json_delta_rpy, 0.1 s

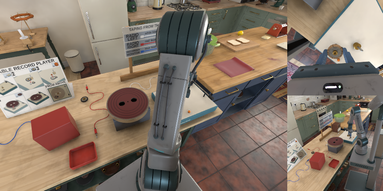R 299 -337 133, 0 0 -100, 64 -77 0, 51. Base. Camera -9 106 734, 57 -37 -73, -55 -84 0

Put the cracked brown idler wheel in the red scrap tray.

{"arm": {"position": {"x": 2.0, "y": 13.3, "z": 15.9}, "rotation": {"roll": 0.0, "pitch": 0.0, "yaw": -0.5}, "grip": 0.37}}
